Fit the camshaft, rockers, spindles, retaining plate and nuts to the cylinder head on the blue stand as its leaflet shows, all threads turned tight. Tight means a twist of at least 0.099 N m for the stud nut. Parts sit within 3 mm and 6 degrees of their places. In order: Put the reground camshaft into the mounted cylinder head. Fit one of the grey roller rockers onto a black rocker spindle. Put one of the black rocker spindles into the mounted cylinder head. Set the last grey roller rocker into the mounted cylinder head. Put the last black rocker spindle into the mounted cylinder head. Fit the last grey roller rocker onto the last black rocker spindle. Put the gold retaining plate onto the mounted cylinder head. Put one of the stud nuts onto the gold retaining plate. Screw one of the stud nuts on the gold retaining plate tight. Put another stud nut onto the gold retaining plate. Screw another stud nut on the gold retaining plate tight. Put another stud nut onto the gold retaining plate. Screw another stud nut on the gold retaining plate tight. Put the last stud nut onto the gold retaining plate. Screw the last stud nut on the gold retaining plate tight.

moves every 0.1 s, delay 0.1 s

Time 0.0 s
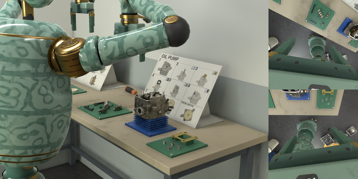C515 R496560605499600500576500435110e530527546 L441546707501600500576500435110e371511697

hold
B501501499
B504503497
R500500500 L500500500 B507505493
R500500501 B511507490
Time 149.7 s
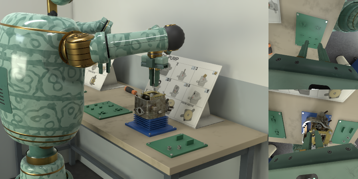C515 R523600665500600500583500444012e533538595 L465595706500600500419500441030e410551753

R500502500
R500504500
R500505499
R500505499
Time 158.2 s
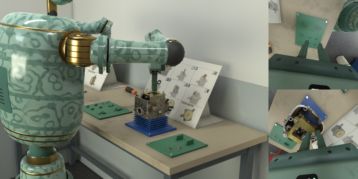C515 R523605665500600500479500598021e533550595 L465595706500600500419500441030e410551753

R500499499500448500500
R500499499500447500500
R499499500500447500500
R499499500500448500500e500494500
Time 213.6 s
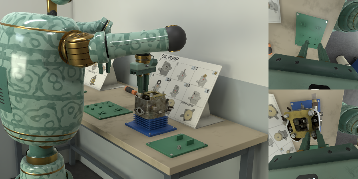C515 R510605656500600500442500419021e533536590 L465595706500600500419500441030e410551753

R499499500500448500500
R499499499499454499500
R500499499500464499500
R500499500500477500500
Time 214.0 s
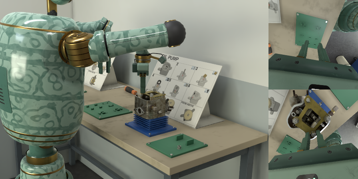C515 R510605656501600500511500401021e533533590 L465595706500600500419500441030e410551753

hold
hold
R499500500500500500500
R499500499500500500479
hold
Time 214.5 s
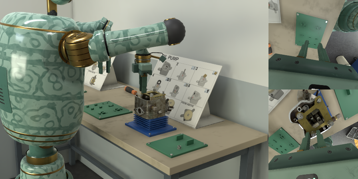C515 R510605656500600500525500403021e533532590 L465595706500600500419500441030e410551753

hold
hold
R500500500500506500500
R500499500500517500500
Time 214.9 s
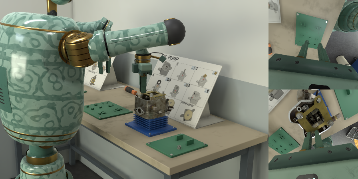C515 R510605656500600500523500403012e533533590 L465595706500600500419500441030e410551753

R500500500500530500500
R500500500501542500500
R500500500501550500500
R500500500501552500500
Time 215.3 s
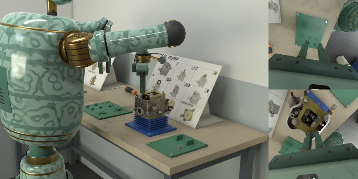C515 R510605656500600500472500404012e533536590 L465595706500600500419500441030e410551753

R500500500501553500500
R500500500501553500500
R500500500501552500500
R500499500501552501500
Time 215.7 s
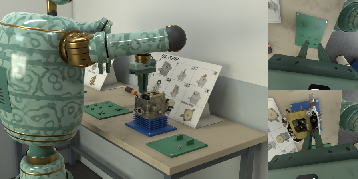C515 R510605656500600500411500454012e534540589 L465595706500600500419500441030e410551753

R500499500501553501500
R500499500501552500500
R499499500500553500500
R499499500500553500500
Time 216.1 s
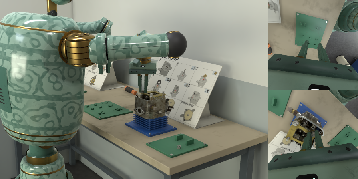C515 R510605656500600500409500542012e534545589 L465595706500600500419500441030e410551753

R499499500500553500500
R499499500501552500500
R499499500501552500500
R499499500500552501500e499517500
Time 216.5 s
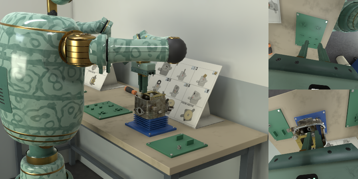C515 R510605656500600500458500591012e534550589 L465595706500600500419500441030e410551753

R499499500500553501500
R499499500501553500500
R499499500501552500500
R499500500501552501500
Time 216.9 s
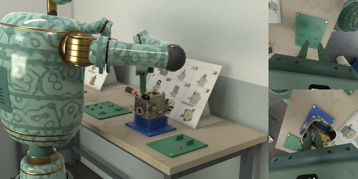C515 R510605656501600500536500593012e533557589 L465595706500600500419500441030e410551753

R499500500501553501500
R499500500500552501500
R499500501500553501500
R499500501500552500500
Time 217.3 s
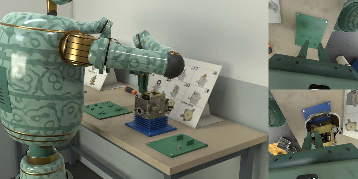C515 R510605656500600500596500529012e532563589 L465595706500600500419500441030e410551753

R499500501501546500500
R499499501501536500500
R499499500501522500500
R499499500501510501500
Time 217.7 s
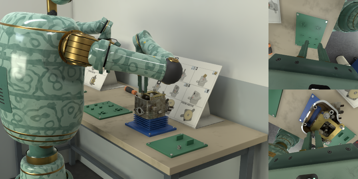C515 R510605656501600500597499477012e531568590 L465595706500600500419500441030e410551753

hold
R499499501500500500500
hold
hold
R499499500500500500500
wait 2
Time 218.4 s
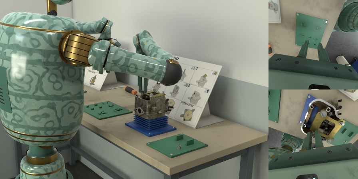C515 R510605656500600500596500472012e531568590 L465595706500600500419500441030e410551753

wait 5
R499499500500500500510
R499499500500500500509
hold
R500500499
R500500499500497500500
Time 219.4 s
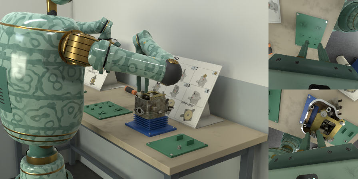C515 R510605656500600500596500472021e531568590 L465595706500600500419500441030e410551753

R500500500500487500500
R500500501500475500500
R500499500500462499500
R500499499500452499500
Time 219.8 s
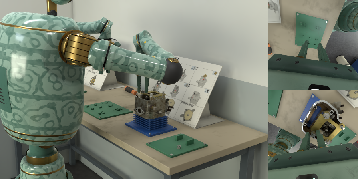C515 R510605656500600500600500508021e532565590 L465595706500600500419500441030e410551753

R500499500500448500500
R499499500500448500500
R499499500500447500500
R500500500500448499500
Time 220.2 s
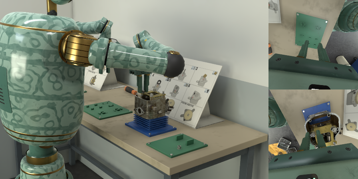C515 R510605656500600500571500571021e533558589 L465595706500600500419500441030e410551753

R500500499500448499500
R500499499500448500500
R500499500500448500500
R500499500500447499500
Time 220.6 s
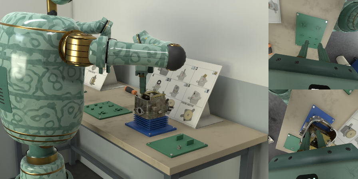C515 R510605656500600500488500599021e534552589 L465595706500600500419500441030e410551753

R499499500500448499500
R499499500500448500500
R500500499500447500500
R500500499500448500500
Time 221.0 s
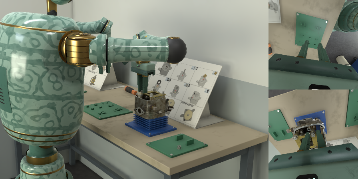C515 R510605656500600500427500568021e534546589 L465595706500600500419500441030e410551753

R500499500500447500500
R500499500500447499500
R499499500500448499500
R499499500499448500500
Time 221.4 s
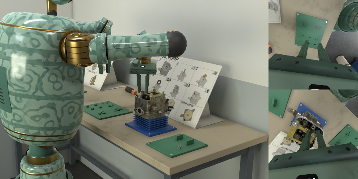C515 R510605656500600500400500494021e534541589 L465595706500600500419500441030e410551753

R500500500499447500500
R500500500500447500500
R500499499500448500500
R499499499500448500500
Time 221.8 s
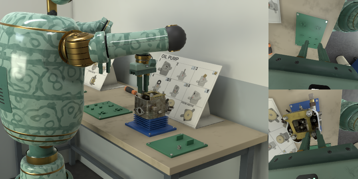C515 R510605656500600500435500424021e533536590 L465595706500600500419500441030e410551753

R499499500500447500500
R500499500500450499500
R500500499500460499500
R500500499499472500500
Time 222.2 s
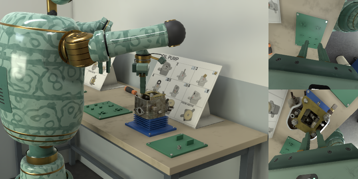C515 R510605656500600501506500400021e533533590 L465595706500600500419500441030e410551753

R500500500499486500500
R500499500500496500500
hold
R499499500500500500479
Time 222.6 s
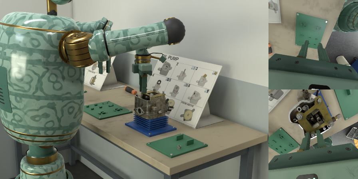C515 R510605656500600500525500403021e533532590 L465595707500600500419500441030e410551753

hold
hold
hold
R500500500500503500500
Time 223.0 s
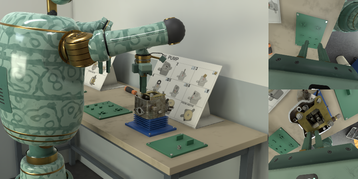C515 R510605656500600500525500403012e532532591 L465595706500600500419500441030e410551753

R500500500500513500500
R499500500501525500500
R499500500501538500500
R499500500501548500500
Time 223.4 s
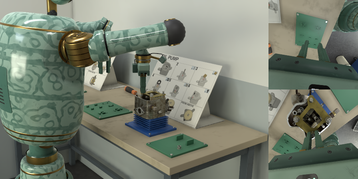C515 R510605656500600500489500401012e533534590 L465595706500600500419500441030e410551753

R499500500501552501500
R499500500501551501500
R499500500501552500500
R499500500500553500500
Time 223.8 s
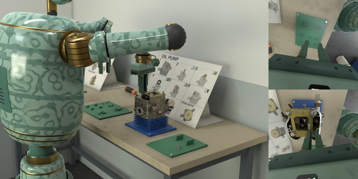C515 R510605656500600500421500439012e534538590 L465595706500600500419500441030e410551753

R499500500501552501500
R499500500501552500500
R499500500500552500500
R499500500500553500500
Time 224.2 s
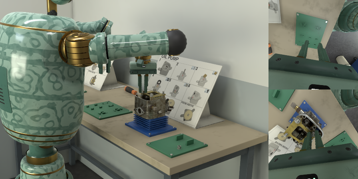C515 R510605656500600500401500515012e534542589 L465595706500600500419500441030e410551753

R499500500501552500500
R499500500501553500500
R499500500501553501500
R499500500501552501500
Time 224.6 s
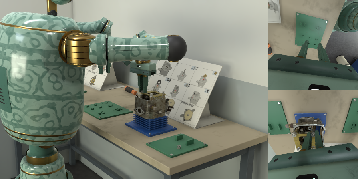C515 R510605656500600500442500582012e534548589 L465595706500600500419500441030e410551753

R499500500500552501500e499517500
R499500500500553501500
R499500500501552500500
R499500500501552500500
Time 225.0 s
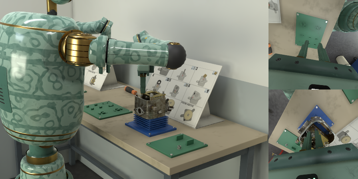C515 R510605656501600500529500596012e534554589 L465595706500600500419500441030e410550753

R499500500500553501500
R499500500500552501500
R499500500501553501500
R499500500501552500500
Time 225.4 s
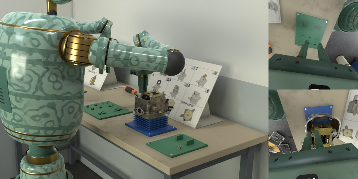C515 R510605656500600500584500554012e533561589 L465595706500600500419500441030e410550753

R499500500500552500500
R499500500500549501500
R499500500501540501500
R499500500501528501500
